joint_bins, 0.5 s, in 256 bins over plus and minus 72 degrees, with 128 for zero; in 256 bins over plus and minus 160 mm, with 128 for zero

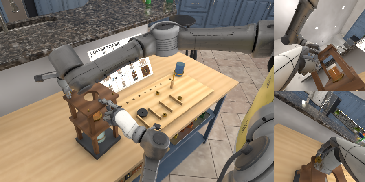R joints 85 4 -77 64 48 -94 108, 727 131 322, 0 1 -100, 85 -52 -1, 18, tips 16 34 134, 25 67 135, 7 69 135, -11 43 68. L joints 18 30 -65 106 -71 -73 98, 569 92 251, 87 6 -49, -49 -4 -87, 0, tips 27 -85 102, 31 -119 131, 5 -44 70, -11 -40 63. Torso joints 863. Base. Camera 186 463 836, 42 -64 -65, -83 -56 2

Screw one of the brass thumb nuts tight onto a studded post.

123 153 126 158 128 175 65 62 127 123 128 128 130 129 128 130 129 128 128 130 128 128 128 128 128 128 128 0 128 128 128 128 128 128 128 128 128 128 128 128 128 128 128 128
